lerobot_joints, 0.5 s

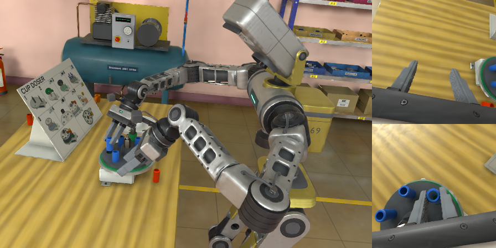R joints 79 34 -86 84 -98 47 -1, 584 -57 130, 40 50 -77, 78 -62 0, 22. L joints 68 69 -57 127 -121 78 51, 479 260 241, 67 -6 -74, -8 -100 0, 60. Torso joints 424. Base. Camera 363 1054 761, -4 -90 -44, -100 0 9
{"right_j1.pos": 78.9, "right_j2.pos": 33.8, "right_j3.pos": -86.0, "right_j4.pos": 84.4, "right_j5.pos": -98.0, "right_j6.pos": 47.1, "right_j7.pos": -1.5, "right_grip.pos": 20, "left_j1.pos": 68.3, "left_j2.pos": 68.5, "left_j3.pos": -56.9, "left_j4.pos": 127.1, "left_j5.pos": -121.1, "left_j6.pos": 77.8, "left_j7.pos": 50.8, "left_grip.pos": 55, "t1.pos": 424.2, "forward.pos": 0.0, "left.pos": 0.0, "turn_left.pos": 0.0}

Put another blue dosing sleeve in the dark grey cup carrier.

{"right_j1.pos": 77.6, "right_j2.pos": 33.7, "right_j3.pos": -88.2, "right_j4.pos": 84.0, "right_j5.pos": -99.5, "right_j6.pos": 43.7, "right_j7.pos": -0.7, "right_grip.pos": 15, "left_j1.pos": 68.2, "left_j2.pos": 68.6, "left_j3.pos": -56.9, "left_j4.pos": 127.1, "left_j5.pos": -121.2, "left_j6.pos": 77.7, "left_j7.pos": 50.8, "left_grip.pos": 55, "t1.pos": 425.0, "forward.pos": 0.0, "left.pos": 0.0, "turn_left.pos": 0.0}
